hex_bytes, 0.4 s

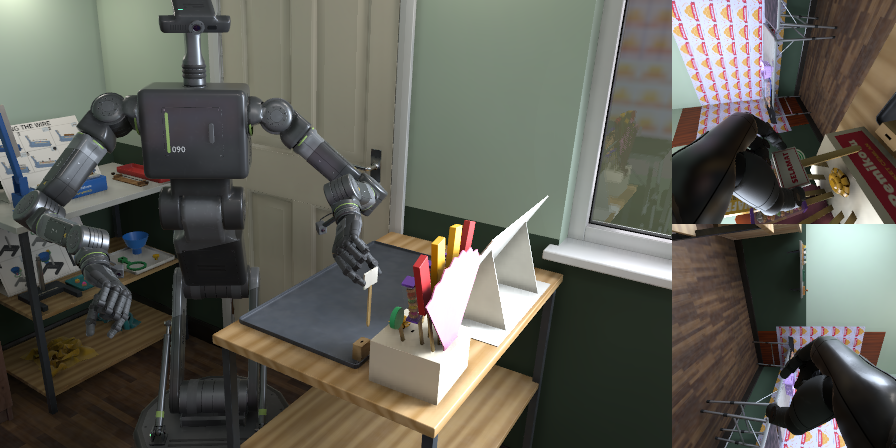R -468 656 1117, -15 67 -73, 93 -15 -33, 22, tips 15 21 125, 15 73 126, 6 43 74, -10 40 66, -21 39 60. L 79 577 1231, 63 65 -42, 55 1 84, 33, tips 15 -13 125, 15 -77 125, 6 -44 65, -10 -41 58, -22 -41 53. Base. Camera 789, 1 35 94, 100 -2 0

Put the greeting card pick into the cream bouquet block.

800800800800800800C6680080080080080080080080080080080080080080080044A8688C87D17F47F7D01800800800800800800800800800800800800800800800800800800
